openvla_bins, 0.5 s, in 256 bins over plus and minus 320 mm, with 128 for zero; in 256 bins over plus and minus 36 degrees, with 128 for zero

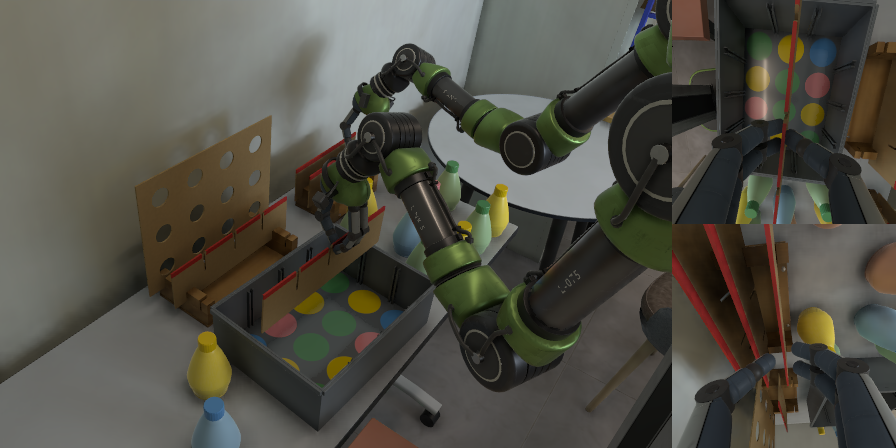R 48 -176 1428, -29 90 33, 81 41 -42, 17, tips 0 -18 145, 12 17 147, -12 17 147. L 5 31 1065, -9 85 52, -78 -39 49, 0, tips 0 7 144, 12 -7 146, -12 -7 146. Base. Camera 898, 8 -78 -62

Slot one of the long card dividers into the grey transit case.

128 128 128 128 128 128 36 128 128 128 128 128 128 128 128 128 136 133 124 126 129 128 1 128 128 128 128 128 128 128 128 128 128 128 128
